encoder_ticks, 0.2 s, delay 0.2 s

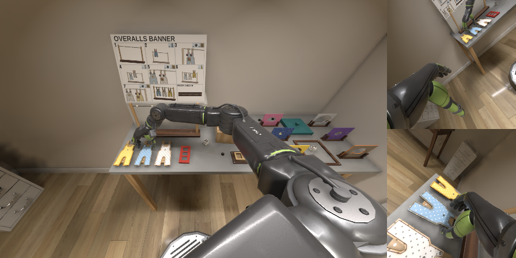R joints 75 24 -85 71 91 -49 -22, 577 -34 43, -1 0 -100, 46 89 0, 63, tips 15 8 125, 21 86 126, 4 86 125, -12 87 122, -28 89 109. L joints 136 107 -107 105 106 -88 -32, 328 483 239, 0 -1 -100, -81 58 -1, 96, tips 15 12 123, 21 -106 124, 4 -106 125, -13 -107 122, -28 -104 102. Torso joints 441. Base. Head -30 44. Camera 94 -38 564, 62 -36 -69, -49 -87 0
2899,2326,1081,2852,3080,1488,1797,63,15,8,125,21,86,126,4,86,125,-12,87,122,-28,89,109,3600,3263,825,3237,3255,1043,1685,96,15,12,123,21,-106,124,4,-106,125,-13,-107,122,-28,-104,102,441,0,0,2048,1711,2548

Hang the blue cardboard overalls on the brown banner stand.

2893,2323,1081,2844,3079,1491,1791,64,15,7,125,21,86,126,4,86,125,-12,87,122,-27,89,109,3600,3263,825,3237,3255,1043,1685,96,15,12,123,21,-106,124,4,-106,125,-13,-107,122,-28,-104,102,441,0,0,2048,1712,2548
